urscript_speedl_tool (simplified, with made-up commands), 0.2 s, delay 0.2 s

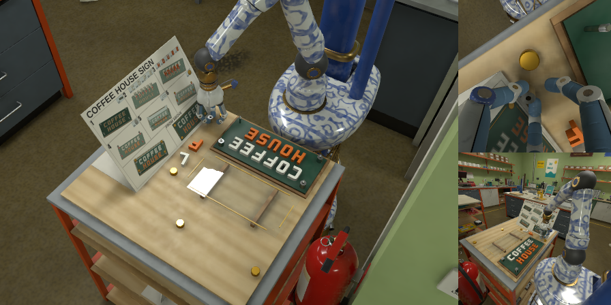R -45 1175 1077, 6 100 -3, -5 -3 -100, 23, tips 0 -17 146, 20 12 147, -15 9 146. Base. Camera 1209, 1 79 62, 100 -1 0

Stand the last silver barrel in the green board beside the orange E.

speedl(in_tool([0.073, 0.010, -0.097, 0.01, -0.04, -0.15]), a=5)
rq_move(241)
set_thumb([0.000, 0.000, 0.000])
set_index([0.000, 0.000, 0.000])
set_middle([0.000, 0.000, 0.000])
set_base([0.000, 0.000, 0.00])
